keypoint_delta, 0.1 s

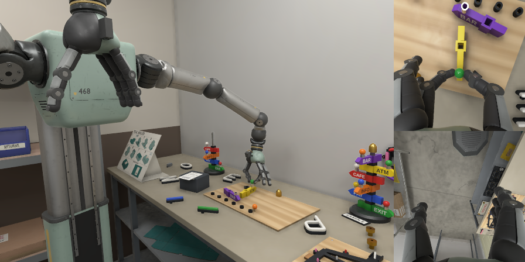R -182 -1 471, 0 100 0, 63 0 78, 126, tips 0 -75 145, 23 74 147, 0 74 147, -23 74 147. L 257 418 1221, -20 94 -27, -70 5 71, 13, tips 0 16 143, 23 -77 145, 0 -14 146, -23 -81 144. Base. Camera 485, -1 13 99, 100 4 0

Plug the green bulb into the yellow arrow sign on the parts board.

R500500500 L500506500509499491491500510t500470482i500500500m500547465r500500500 B500500500
